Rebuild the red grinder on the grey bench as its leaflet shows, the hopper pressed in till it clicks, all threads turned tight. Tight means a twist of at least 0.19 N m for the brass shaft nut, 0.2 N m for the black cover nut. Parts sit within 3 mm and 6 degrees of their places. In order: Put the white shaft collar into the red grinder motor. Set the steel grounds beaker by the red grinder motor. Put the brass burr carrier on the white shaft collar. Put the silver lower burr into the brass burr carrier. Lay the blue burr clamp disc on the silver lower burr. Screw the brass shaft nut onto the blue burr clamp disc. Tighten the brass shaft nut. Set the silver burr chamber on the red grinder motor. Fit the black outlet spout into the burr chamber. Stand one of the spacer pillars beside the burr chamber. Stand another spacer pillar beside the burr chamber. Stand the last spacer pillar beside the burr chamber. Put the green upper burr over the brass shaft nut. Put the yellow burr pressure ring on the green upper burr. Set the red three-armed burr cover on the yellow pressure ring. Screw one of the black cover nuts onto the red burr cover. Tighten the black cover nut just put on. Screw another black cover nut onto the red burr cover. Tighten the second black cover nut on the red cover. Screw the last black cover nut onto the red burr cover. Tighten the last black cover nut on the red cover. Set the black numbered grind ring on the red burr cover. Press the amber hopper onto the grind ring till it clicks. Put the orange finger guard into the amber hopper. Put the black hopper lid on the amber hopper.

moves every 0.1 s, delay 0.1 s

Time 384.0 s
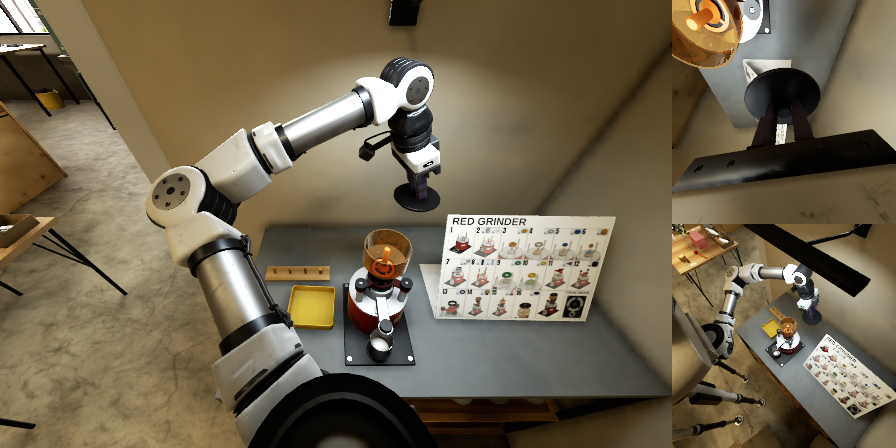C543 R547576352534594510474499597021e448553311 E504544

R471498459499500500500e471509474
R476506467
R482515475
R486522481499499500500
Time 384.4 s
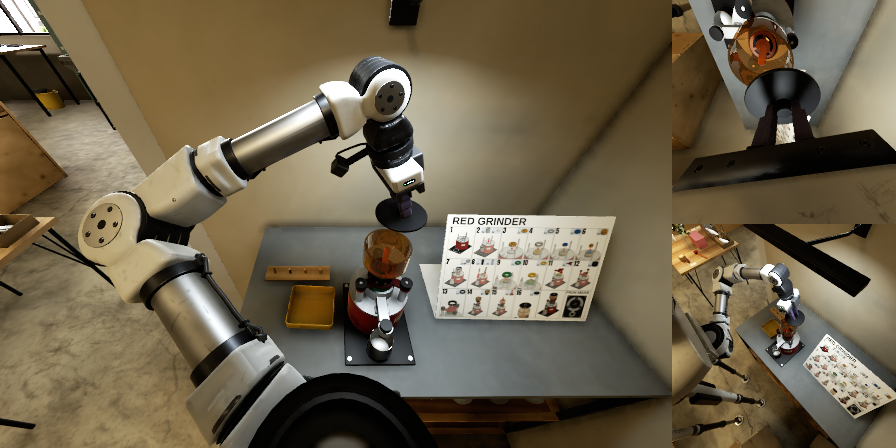C543 R536576336533594510474499597021e437558300 E504544

R492523488
R496519495
R499513498
R500507499
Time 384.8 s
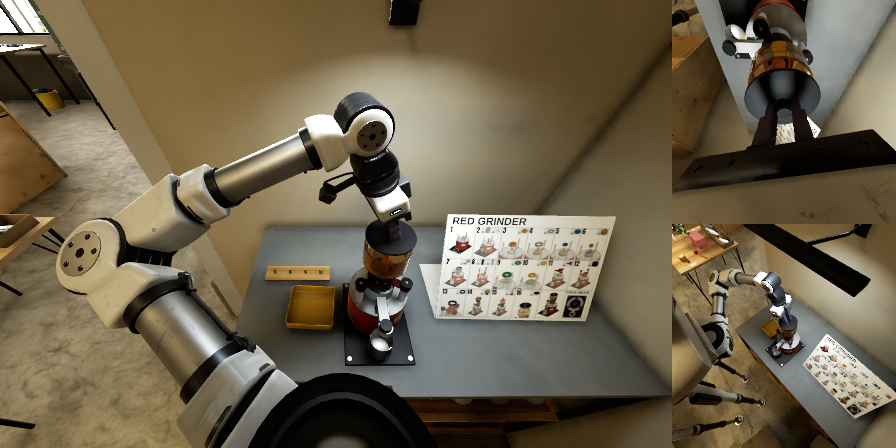C543 R533584332533594510473499596021e434562298 E504544

R500503500
hold
hold
hold
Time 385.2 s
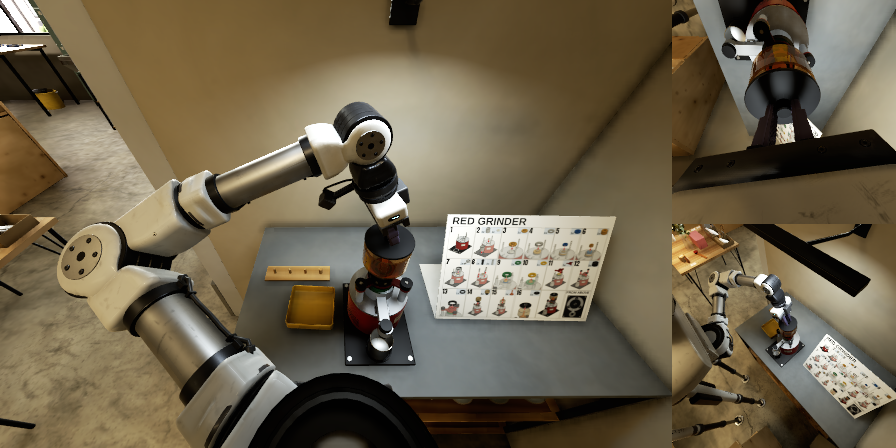C543 R533586331533594510473499596021e434563297 E504544

hold
R500501500501500500500
R500503500502500500500
R500504500502499501500
R500504499
R500505500
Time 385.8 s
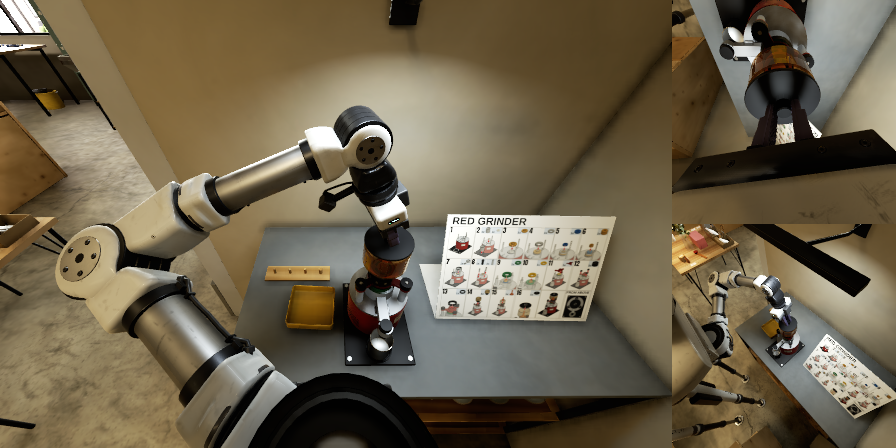C543 R533588331532594512472497596021e433563297 E504544

R500505500
R500505500
R500505500
R500504500
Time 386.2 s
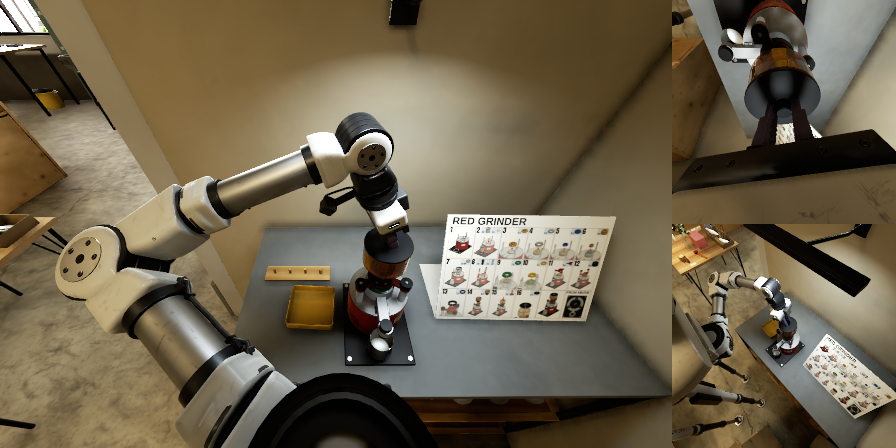C543 R533589331532594512472497596021e433564297 E504544

hold
hold
R500500500
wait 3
R500500500500500500512
hold
hold
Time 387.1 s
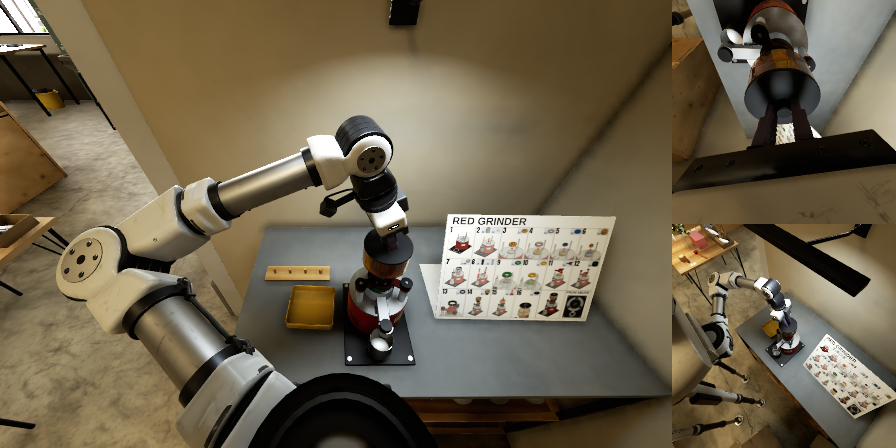C543 R533590331532594512472497596021e433564297 E504544

hold
hold
hold
R500499500
R500495500
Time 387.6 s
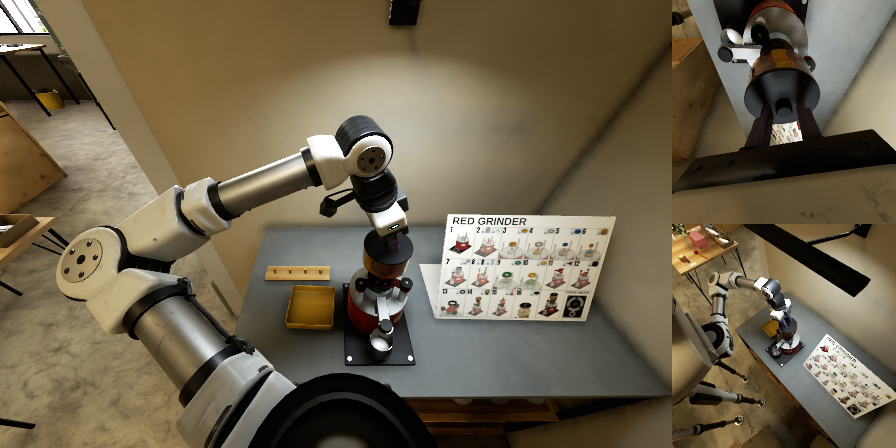C543 R533590331532594512472497596033e433564297 E504544

R500487500
R500477500
R500470500
R500467500
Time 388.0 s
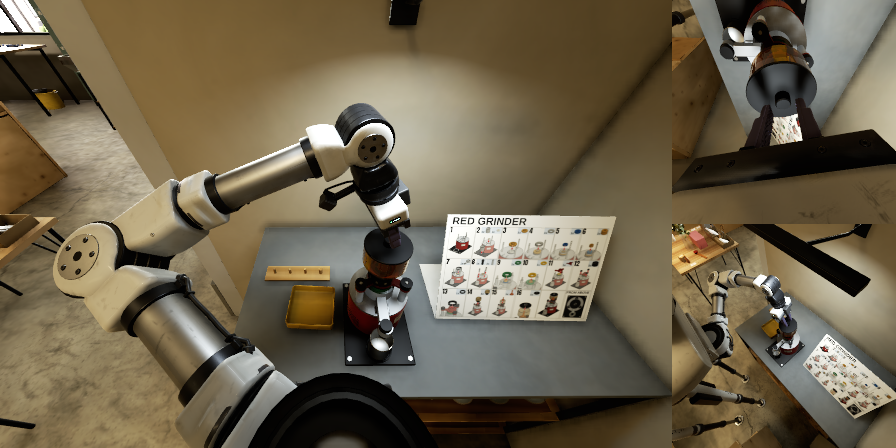C543 R533583331533594512472497596033e434559297 E504544

R500470500
R500478500
R500487501
hold
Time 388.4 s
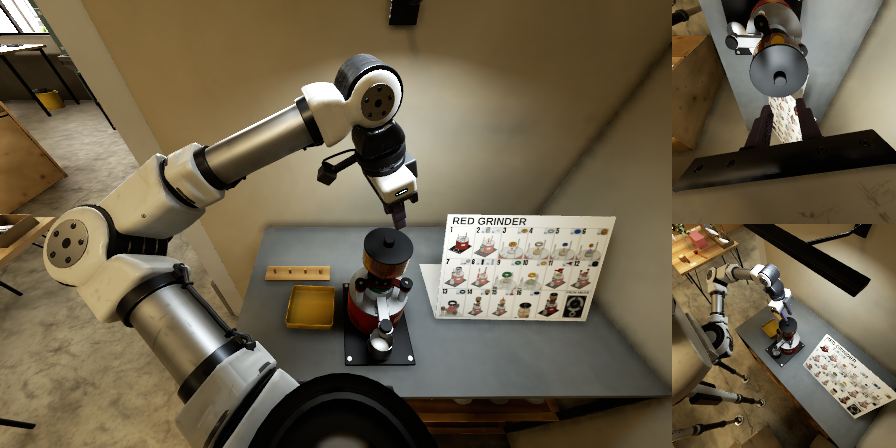C543 R533572331533594512472497596033e436554298 E504544

R500499500
hold
hold
hold
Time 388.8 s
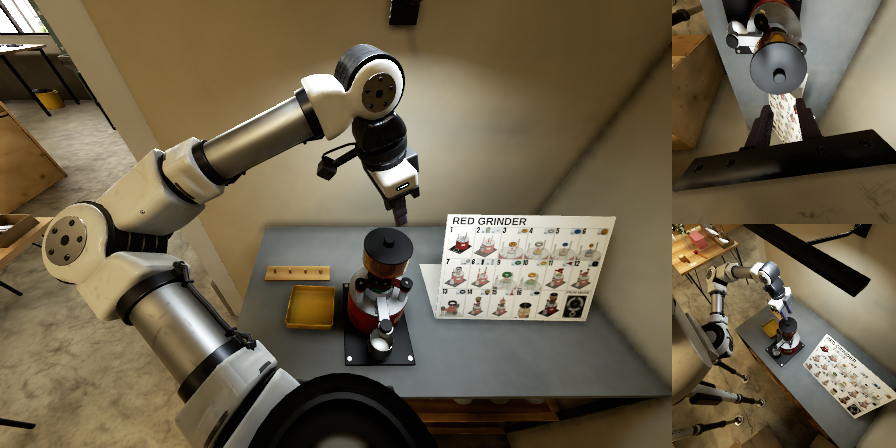C543 R533571331532594512472497596033e436554298 E504544

hold
hold
hold
hold
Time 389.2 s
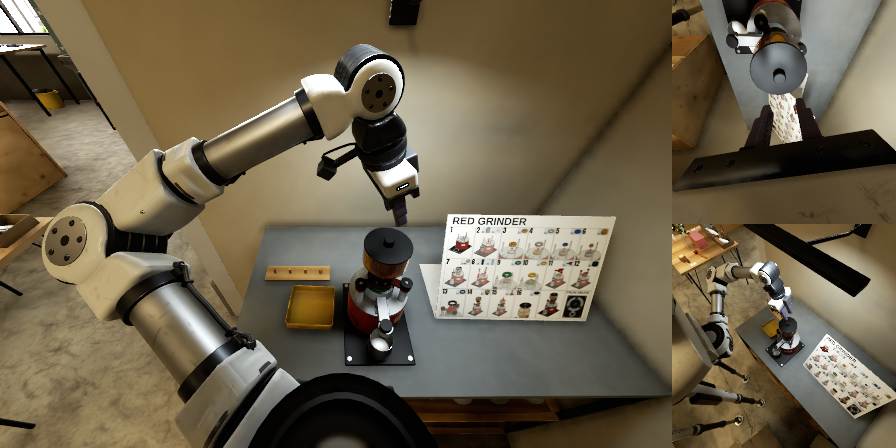C543 R533571331533594512472497596033e436554297 E504544

hold
hold
hold
hold
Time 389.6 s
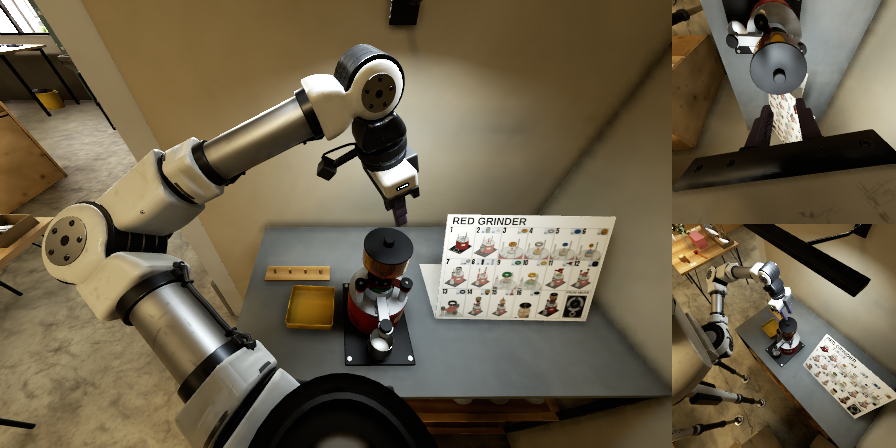C543 R533571331533594512472497596033e436554298 E504544

done
